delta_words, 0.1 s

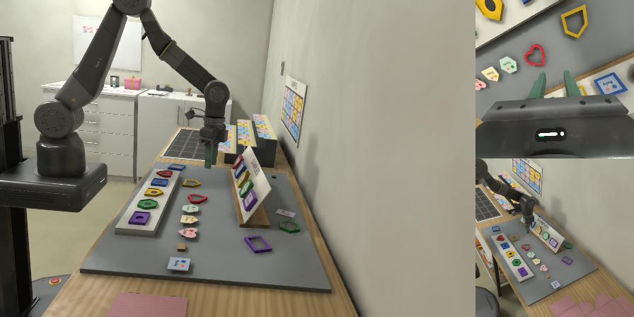R -52 361 1120, 0 100 -1, 31 1 95, 34. Base. Camera 487, 3 29 96, 99 -10 0

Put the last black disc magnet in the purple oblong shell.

R right 43 up 16 away 42 ccw 3 B500500500
